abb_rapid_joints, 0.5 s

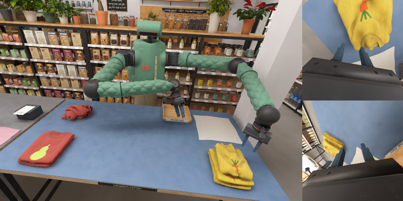R joints 83 23 -88 117 -126 82 -8, 690 130 172, 47 21 -85, -84 -18 -51, 49. L joints 100 43 -113 68 106 -75 -33, 968 423 142, 1 -6 -100, -81 -58 3, 44. Torso joints 651. Base. Camera 1421 -214 711, -86 16 -49, 16 99 5
T_ROB_R: MoveAbsJ [82.8,22.8,-87.6,117.3,-126.3,82.0,-7.9], vmax, fine, tool0;
T_ROB_R: g_MoveTo 49.1;
T_ROB_L: MoveAbsJ [99.9,42.9,-113.1,68.0,105.8,-75.5,-32.8], vmax, fine, tool0;
T_ROB_L: g_MoveTo 43.9;
Set_torso [650.8];
Set_base [0.0,0.0,0.0];

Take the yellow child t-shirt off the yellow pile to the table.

T_ROB_R: MoveAbsJ [82.2,12.6,-89.3,108.5,-135.1,86.2,2.2], vmax, fine, tool0;
T_ROB_R: g_MoveTo 46.1;
T_ROB_L: MoveAbsJ [98.8,44.7,-111.7,70.1,106.3,-75.0,-53.1], vmax, fine, tool0;
T_ROB_L: g_MoveTo 40.9;
Set_torso [651.8];
Set_base [0.1,0.1,0.0];
